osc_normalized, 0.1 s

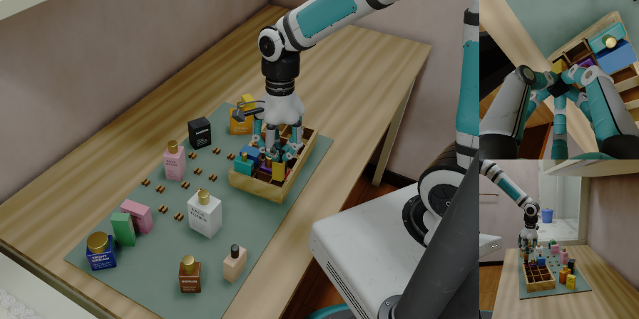R 388 154 900, -18 4 -98, 61 -78 -14, 15, tips 0 -17 145, 17 -6 146, 7 13 145, -7 13 144, -17 -6 146. Base. Camera -215 538 1545, 66 -31 -69, -42 -91 1

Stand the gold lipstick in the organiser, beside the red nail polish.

[-0.002, 0.001, -0.003, 0.000, 0.000, 0.000, 1.00, 0.000, 0.000, 0.000, 0.000, 0.000, 0.000, 0.000, 0.000, 0.000, -0.007, -0.001, 0.007, 0.000, 0.000, 0.000, 0.000, 0.000, 0.000]
